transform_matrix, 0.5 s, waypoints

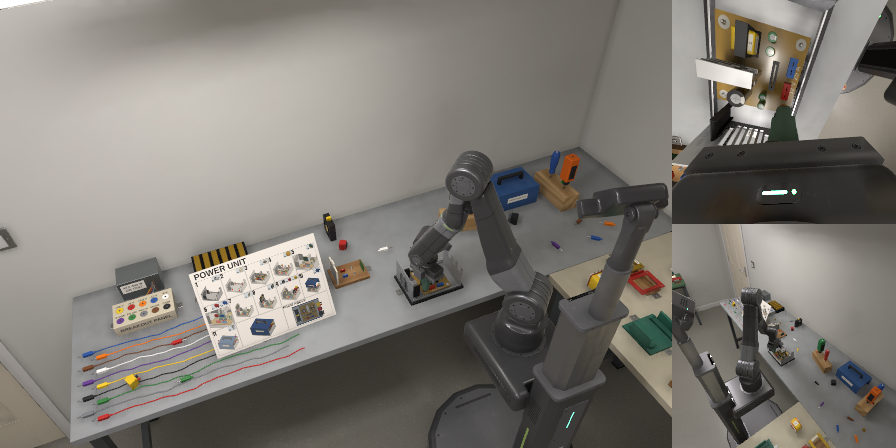R 353 172 46, 0 0 -100, -94 -33 0, 0. Base. Camera -722 775 1470, 71 -20 -67, -34 -94 -8
matrix: 0.334 -0.943 -0.003 0.353 -0.943 -0.334 -0.002 0.172 0.001 0.003 -1.000 0.046; gripper: 0.000
base: 0.000 0.000 0.000

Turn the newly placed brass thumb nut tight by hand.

matrix: -0.760 -0.650 -0.004 0.354 -0.650 0.760 0.001 0.173 0.002 0.003 -1.000 0.044
